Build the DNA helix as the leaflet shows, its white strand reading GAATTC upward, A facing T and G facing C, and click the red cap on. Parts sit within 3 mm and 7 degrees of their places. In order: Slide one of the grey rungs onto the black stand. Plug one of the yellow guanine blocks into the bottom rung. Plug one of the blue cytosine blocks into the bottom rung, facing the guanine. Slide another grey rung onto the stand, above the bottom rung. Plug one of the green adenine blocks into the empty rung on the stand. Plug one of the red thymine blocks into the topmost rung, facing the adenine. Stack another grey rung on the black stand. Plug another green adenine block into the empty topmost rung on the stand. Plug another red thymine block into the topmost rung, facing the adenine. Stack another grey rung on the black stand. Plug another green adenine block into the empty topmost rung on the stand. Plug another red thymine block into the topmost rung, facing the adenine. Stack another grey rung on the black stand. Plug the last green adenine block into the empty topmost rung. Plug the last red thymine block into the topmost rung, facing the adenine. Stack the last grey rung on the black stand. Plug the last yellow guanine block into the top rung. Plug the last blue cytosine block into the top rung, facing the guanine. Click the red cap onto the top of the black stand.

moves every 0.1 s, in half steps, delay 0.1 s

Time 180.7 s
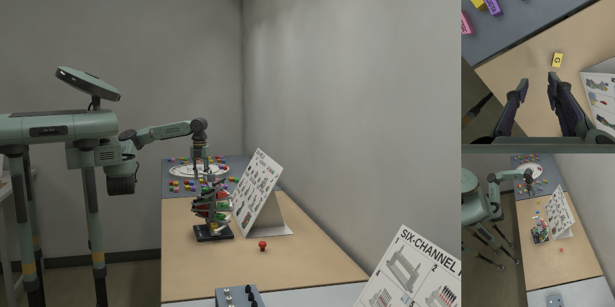C512 R459632733501600502595500469036e372591748

R483546599517512494500
R488538572513508494500
R493530545507506495500
R498516522
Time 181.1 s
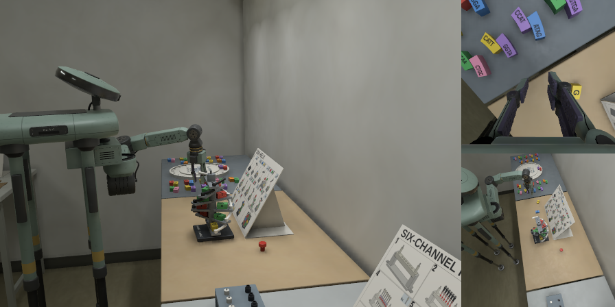C512 R455642753505599512592500461036e363598748

hold
R502500500502500500500
hold
hold
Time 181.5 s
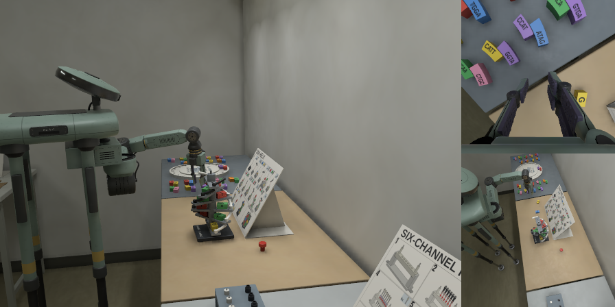C512 R454644756506599514591500459036e362599748

B502496499
B504487498
B507477497
B509470497
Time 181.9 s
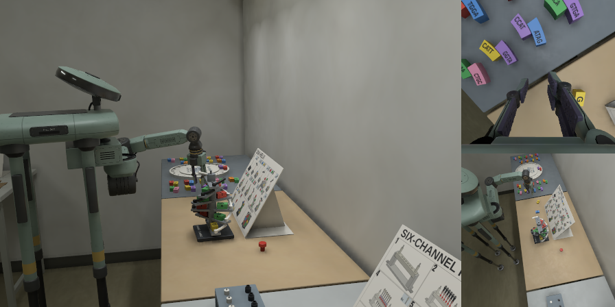C512 R456644754507599514591500459036e363599746

B511466496
B511464496
B511465496
B510470496
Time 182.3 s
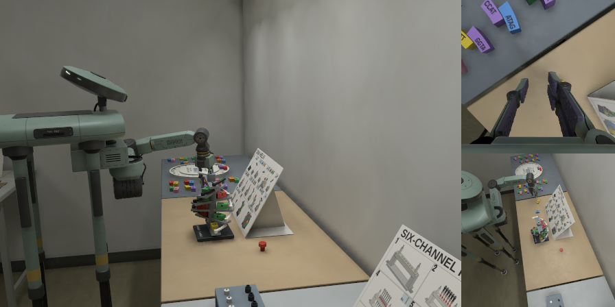C512 R467644741507599514591500458036e374599734

B507477497
B504486498
hold
hold
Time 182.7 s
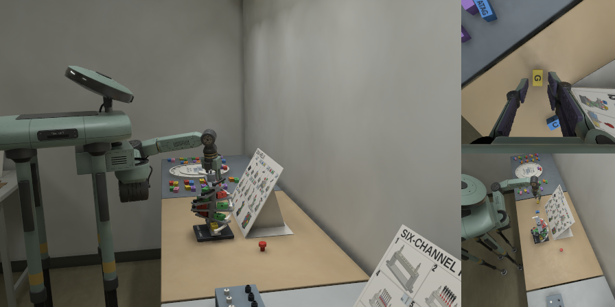C512 R475644731507599514590500457036e382599725

hold
hold
hold
hold
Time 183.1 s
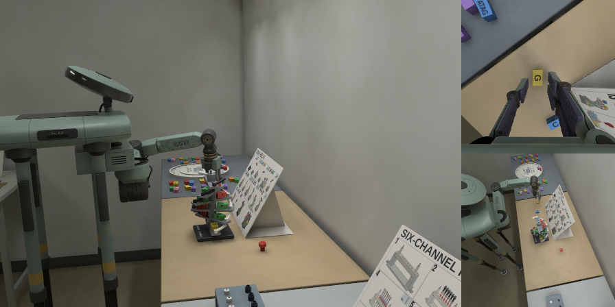C512 R474644731507599514590500457036e381599726

R500504500
R500518500
R498534502
R498542502
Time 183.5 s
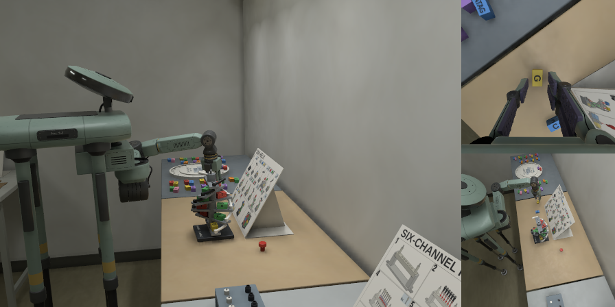C512 R475647731507599514590500457036e381600726

R498540502
R500534500
R500526500
R500518500
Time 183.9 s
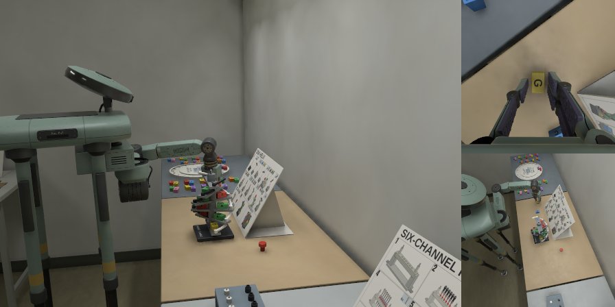C512 R474655732507599514590500457036e380604726

R500512500
hold
hold
R500500500500500500464
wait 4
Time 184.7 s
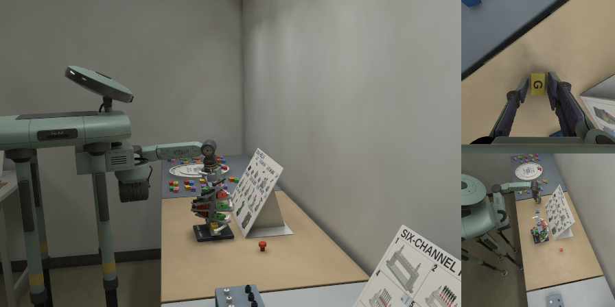C512 R474657732507599514590500457036e380605726

hold
hold
hold
hold
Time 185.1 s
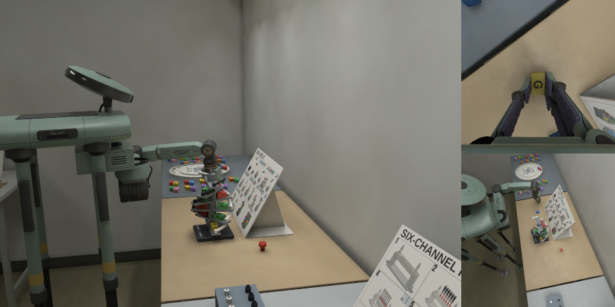C512 R474657732507599514590500457024e380605726

hold
R500496500
R500482500
R500466500
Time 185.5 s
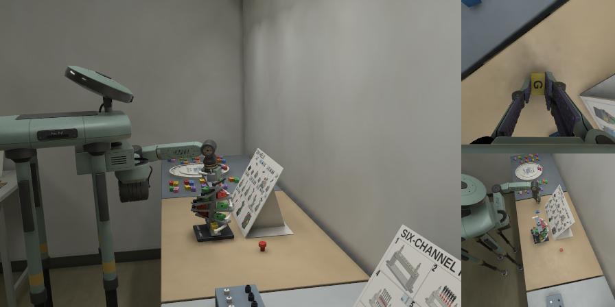C512 R474656732507599514590500457023e380605726

R500452500
R500448500
R500464500
hold
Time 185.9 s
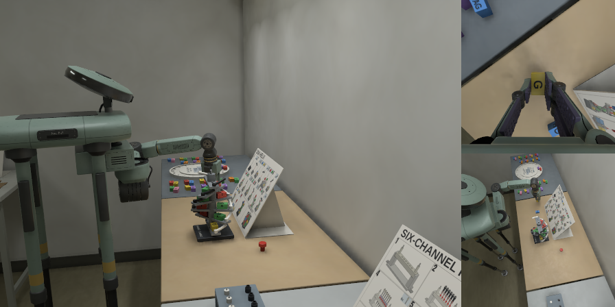C512 R474647732507599514590500457023e381601726

hold
R500500500
R500496498500502500500
R499480490500506500500
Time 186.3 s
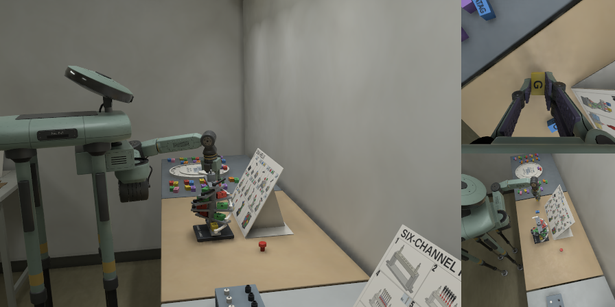C512 R474646732507599514590500457023e381600726

R498462478500514500500
R497448456500530500500
R498438432500546500500
R496434414500556502500
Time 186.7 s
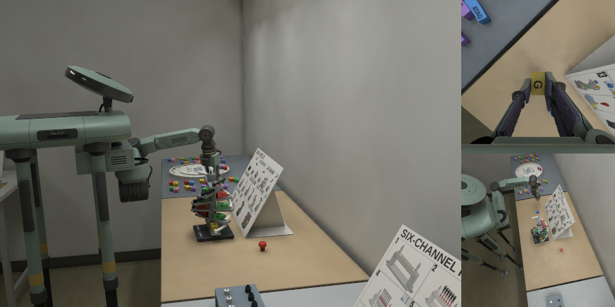C512 R474637724509599513582500442023e380597725

R495434404498562502500e505460489
R496434398498568502500e511456489
R498436398498568502500
R503436399498566502500
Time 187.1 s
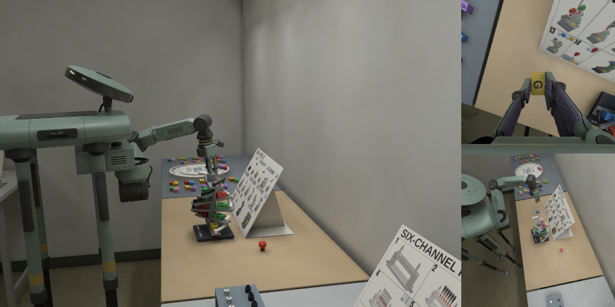C512 R473622704513599508547501412023e382589723

R505436399498566502500
R505434399498568502500
R506434397498568500500
R509436398498566500500
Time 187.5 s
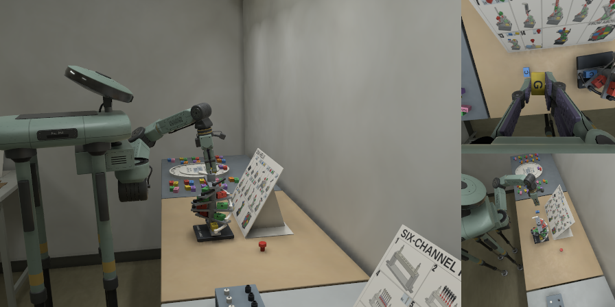C512 R474608682514599501498501400023e392584723

R508438394498568502500
R508444394498566502500
R508448390498566500500
R508454388498566500500
